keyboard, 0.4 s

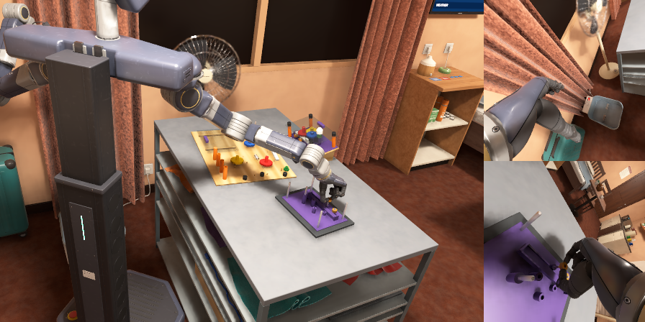R 415 875 1214, 15 97 -21, 80 1 60, 5, tips 18 32 106, 18 60 108, 7 44 64, -10 43 58, -21 41 52. L -732 599 1649, 0 100 0, -28 0 -96, 96, tips 15 12 123, 21 -106 124, 4 -106 125, -13 -107 122, -28 -104 102. Base. Camera 924, 5 52 86, 99 -10 0

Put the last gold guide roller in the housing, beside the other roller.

R> f1 x2 thumb 0 -2 1 index -1 2 1 middle 0 0 3 ring 0 0 1 little 0 0 1
